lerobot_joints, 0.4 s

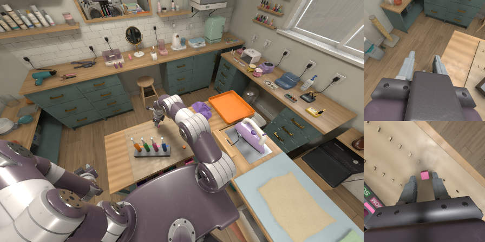R joints -7 64 25 50 14 33 127, 598 -89 68, 14 16 -98, 75 -66 0, 36. L joints 30 13 53 128 1 -68 -15, 366 365 216, 71 42 -57, 36 -91 -22, 44. Torso joints 863. Base. Camera 10 -30 869, 53 -25 -81, -42 -91 0
{"right_j1.pos": -7.3, "right_j2.pos": 63.7, "right_j3.pos": 24.7, "right_j4.pos": 49.7, "right_j5.pos": 14.5, "right_j6.pos": 33.5, "right_j7.pos": 127.1, "right_grip.pos": 38, "left_j1.pos": 29.7, "left_j2.pos": 12.6, "left_j3.pos": 52.6, "left_j4.pos": 127.6, "left_j5.pos": 0.7, "left_j6.pos": -68.1, "left_j7.pos": -15.1, "left_grip.pos": 47, "t1.pos": 862.9, "forward.pos": 0.0, "left.pos": 0.0, "turn_left.pos": 0.0}

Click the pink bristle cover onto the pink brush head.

{"right_j1.pos": -7.4, "right_j2.pos": 65.2, "right_j3.pos": 24.5, "right_j4.pos": 48.8, "right_j5.pos": 14.6, "right_j6.pos": 32.9, "right_j7.pos": 127.2, "right_grip.pos": 38, "left_j1.pos": 29.6, "left_j2.pos": 12.6, "left_j3.pos": 52.6, "left_j4.pos": 127.5, "left_j5.pos": 0.8, "left_j6.pos": -68.0, "left_j7.pos": -15.1, "left_grip.pos": 47, "t1.pos": 862.8, "forward.pos": -0.2, "left.pos": 0.2, "turn_left.pos": 0.0}
